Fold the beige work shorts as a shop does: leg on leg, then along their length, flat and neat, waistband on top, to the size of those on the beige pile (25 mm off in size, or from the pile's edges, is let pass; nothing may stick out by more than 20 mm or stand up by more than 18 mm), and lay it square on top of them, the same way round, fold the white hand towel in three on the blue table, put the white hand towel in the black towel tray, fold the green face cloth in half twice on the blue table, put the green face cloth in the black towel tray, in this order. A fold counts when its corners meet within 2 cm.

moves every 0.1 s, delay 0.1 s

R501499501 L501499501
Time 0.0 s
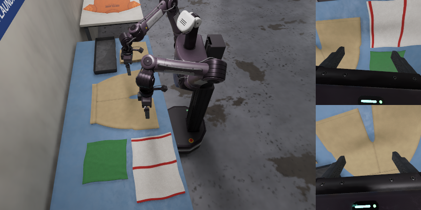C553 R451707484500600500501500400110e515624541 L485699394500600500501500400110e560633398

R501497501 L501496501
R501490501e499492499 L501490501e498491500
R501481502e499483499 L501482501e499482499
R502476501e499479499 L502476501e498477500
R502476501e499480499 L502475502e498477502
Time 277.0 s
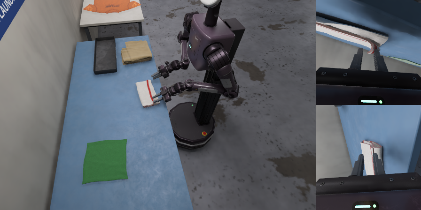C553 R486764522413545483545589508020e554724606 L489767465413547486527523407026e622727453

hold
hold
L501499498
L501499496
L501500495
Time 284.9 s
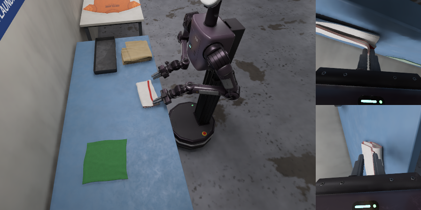C553 R486764522413545483545589508020e554724606 L489769460413547486527523406005e623727450

L502496500509498501500
L501495499511497501495
L500493499513496502500
L500493500514496502500
L501492499515497502500
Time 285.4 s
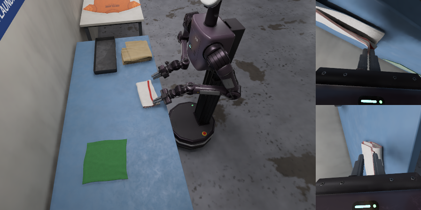C553 R486764522413545483545589508020e554724606 L489766460412547491531540414003e624726450

L501491500515497502500
L501490500516497501500
L500489501516498501500
L500490501515499500500
L500490501515499500500
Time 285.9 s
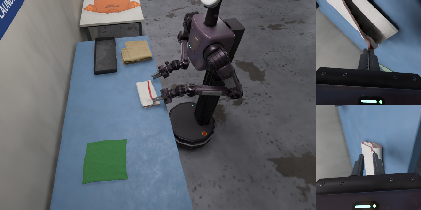C553 R486764522413545483545589508020e554724606 L489762460412547498534562429003e626724449

L501491501514499500500
L501491501512499500500
L501492501510500499500
L501495501508500499500
L501497501505500500500
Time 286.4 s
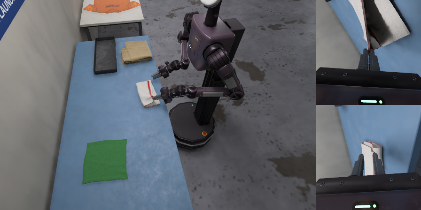C553 R486764522413545483545589508020e554724606 L489757460412547509536578449003e627724447

hold
L501499500
hold
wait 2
R505499490499500500503e509507492
R509499479497499499506e517511485
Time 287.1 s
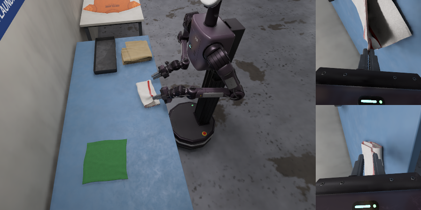C553 R486764522413546483545589508020e554724606 L489756460412547512536580453003e627724446

R512499471495498498500e515512482
R514500467495498497508e509513478
R514501462493498497500
R513502460492499498503
R511504461491499497500
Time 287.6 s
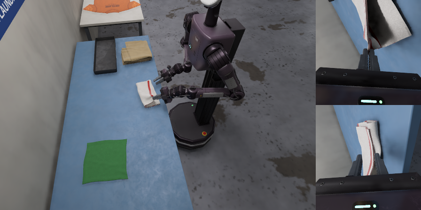C553 R491764508415547477548588503028e560731595 L489756460412547511536580453003e627724447

R509504464490499497500
R506504470490499497500
R504503477491499497500
R502501488
R501500497498500499500
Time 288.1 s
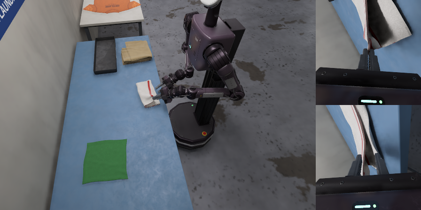C553 R496766488418547468552584488030e562735584 L489756460412547511536580453003e627724447

hold
hold
hold
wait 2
R501499502
hold
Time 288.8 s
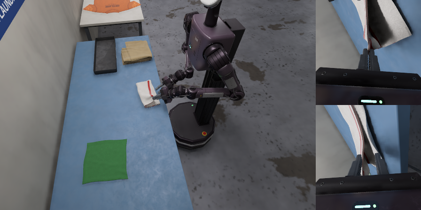C553 R496767486418547466554583485030e562735583 L489757460412547512536580453003e627724446

hold
hold
R498499498
R495498496499501499500
R493498496498501499500
R493498496497501499500
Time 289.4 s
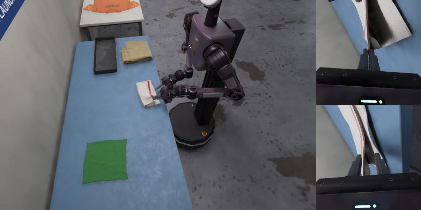C553 R495766486418547466554583485030e562735582 L489756460412547511536580453003e627724446

R493498496497501499500
R492498497498501499500e493501497
R492500497498501499500e492501497
R491501497
R491501497
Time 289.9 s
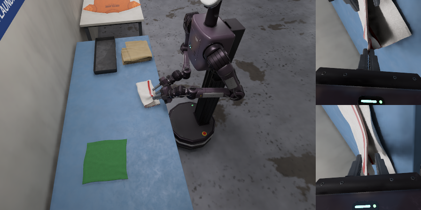C553 R490766483419547466556581480030e559736581 L489757460412547511536580453003e627724446

R491502497499500500500
R490502497
R489501498
R488501499
R488501500
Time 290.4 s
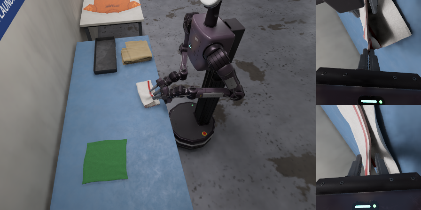C553 R484767482419547466556580479030e556736579 L489756460412547511536580453003e627724446

R490501502500501500500
R492501504
R494500506500501500500
R495499510500502500500
R496499513501503500500
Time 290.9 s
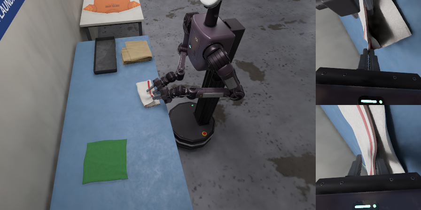C553 R478768482418547466555580478030e554736579 L489757460412547512536580453003e627724446

R497500515501503501500
R497499514501502501500
R498499512501502500500
R499500512501502500500
R499500512501502501500
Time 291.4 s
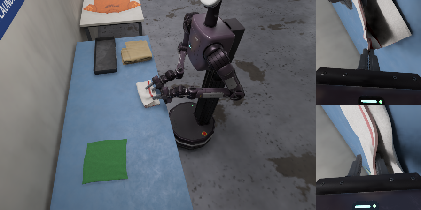C553 R476768490417547471554581477030e555735582 L489756460412547512536580453003e627724446

R498499511500502501500
R498498510500502500500
R499499510501502500500
R499499510501502501500
R499499510501502501500
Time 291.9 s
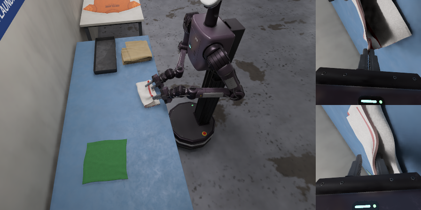C553 R475768496415547475553581476030e555735585 L489756460412547511536580453003e627724446

R500499509
R500499505500501500500
hold
hold
R501499505501500500500
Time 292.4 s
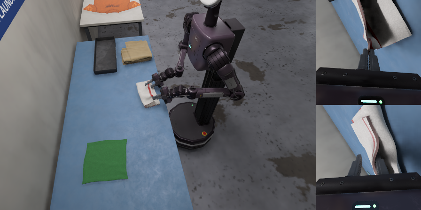C553 R474768499415547477552582475030e556734586 L489756460412547511536580453003e627724446

R500499509502500500500
R500499512503500501500
R500499513503500501500
R500498514503500501500
R499498515504500501500
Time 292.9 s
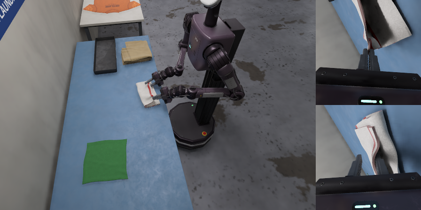C553 R474767503414547479551583478030e556733590 L489756460412547511536580453003e627724446

R500498514505500501500e496496509
R500498513505500501500
R500498512505500501500
R501498511504499501500
R501499506502499501500
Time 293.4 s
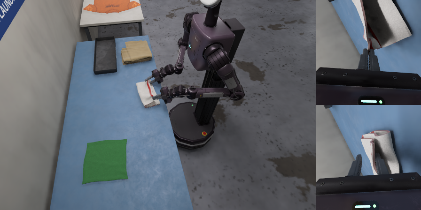C553 R474767511414547483550586486030e555731595 L489757460412547511536580453003e627724446

hold
hold
R501499500
R501499500500500500494
R501500500
R501501500500500500488
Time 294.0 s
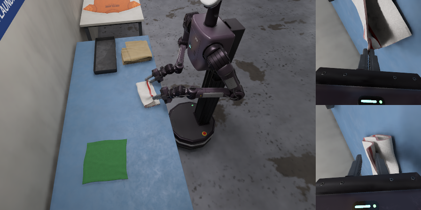C553 R474766513413547483549586488030e555730596 L489756460412547511536580453003e627724446

R502502501
R502502501500500500494
R502502500
R502502500500500500494
R502501500500500500494
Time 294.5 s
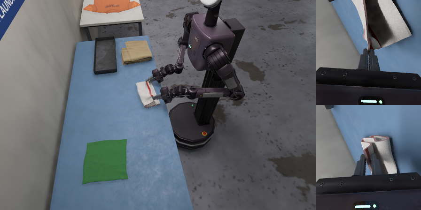C553 R474768513413547483549586488012e555730596 L489756460412547511536580453003e627724446

R502501501
R502502501
hold
R501500500
hold
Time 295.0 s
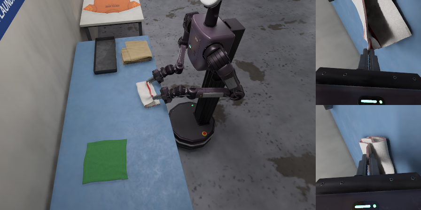C553 R475769513414547483549586488004e555730596 L489756460412547511536580453003e627724446

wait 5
Le498500487
L500499501e495498470
L500499500e492496460
Le490495458
R501500500 Le488494459
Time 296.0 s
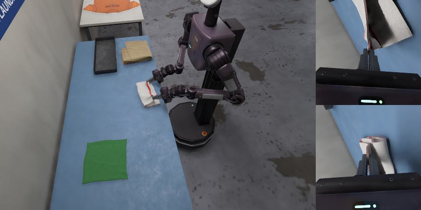C553 R475769513414547483549586488004e555730596 L489756461412547511536580453003e625723436

Le485492461
Le483491463
Le481491466
Le480490468
Le479489471
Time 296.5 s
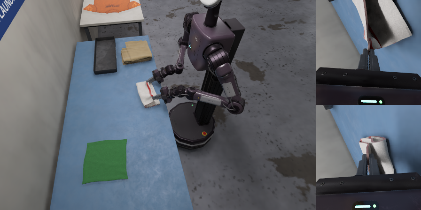C553 R475769513413547483549586488004e555730596 L489756460412547511537580453003e617719414

Le478488473
Le477489476
Le478489479
Le478489481
L501499501e478489483
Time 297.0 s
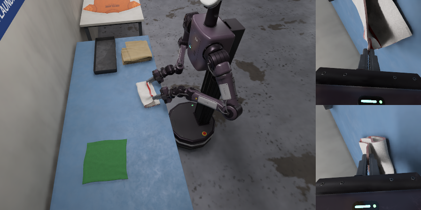C553 R475769513413547483549586488004e555730596 L489757460412547511537580453003e605712400

Le479490486
Le480490488
Le480490489
L501500500500499500500e483493492
R500499501501500501500 L501500501502497500500e491500499
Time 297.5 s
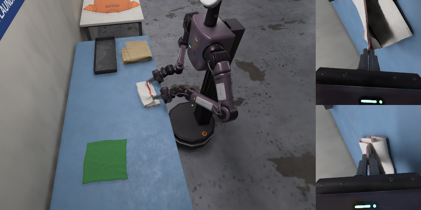C553 R475769513413547483549586488004e555730596 L489756460412547511536580453003e594706392

R500497501 L500499501503496500500
R500497501501499500500 L500499501503495500500
R500497502502499500500 L500499501504494501500
R499497502502499501500 L500498501504494501500
R499496501502499501500 L499498501504494500500
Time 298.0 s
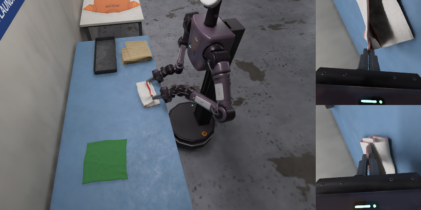C553 R474768513413547483549587490004e555730596 L489756460412546507539582459003e592708394

R499495502502499500500 L498498501505493500500
R499495502502499500500 L498497501505493501500
R499495502503499501500 L499497500505492501500
R498494501503498501500 L499497500505492500500
R498493501502498501500 L498497500506491500500
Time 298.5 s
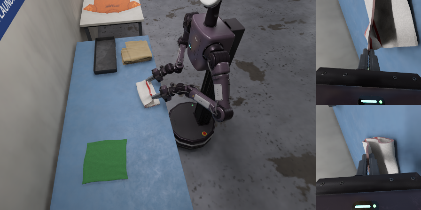C553 R473766514413547484548587495004e554730597 L487755460411545500543586472003e592714398

R497493502502499501500 L497497499506491500500
R497493502503499501500 L497497499506491500500
R497492501503498501500 L496496500506490501500
R497491501503498500500 L496495500507490501500
R496491501503499500500 L497495499507490500500
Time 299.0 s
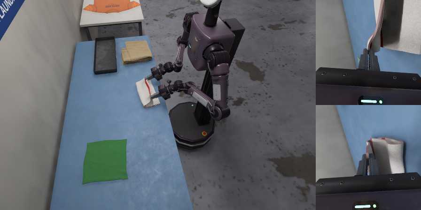C553 R471762514413546483547588502004e553729598 L485754460412545489546588491003e591721406

R496490501504499501500 L497495498507490500500
R496489500503498501500 L496495498506490501500e492511515
R496489500502499501500 L495494498505493500500e491509512
R495489500502499500500 L494492499503496499500e493506508
R495487499501499499500 L493490498
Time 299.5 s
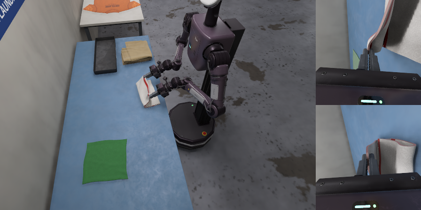C553 R469757514413547484546588508004e550729598 L483751459414547480546588510003e588727414

R494485499500500499500 L492488498501499499500
R493484499500500499500 L491486498
R492483499500500498500 L489485498500500499500
R491482499 L488483497500500499500
R490481499501500499500 L488481497501500498500
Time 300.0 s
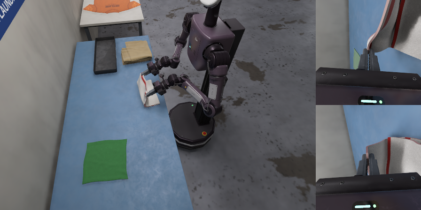C553 R465750514414549484548587509004e547729596 L478746458415549479548587512003e584729417

R491481499501500499500 L488480497
R491480499500500498500 L488481497500500499500e482500501
R490480499 L488480497500500499500
R490480498500500499500 L489480497501500498500
R491481499 L490481497
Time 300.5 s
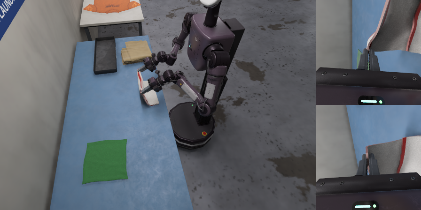C553 R459739513416552484551586510004e542730592 L470735456417552479550586512003e575729418

R491481499501501499500 L490482498500500499500
R492481498 L490482499500500499500e478495500
R492482498500500499500 L491482498e476490495
R491482499 L491482498500500499500e475488493
R491481499500500499500 L492481498e475486490
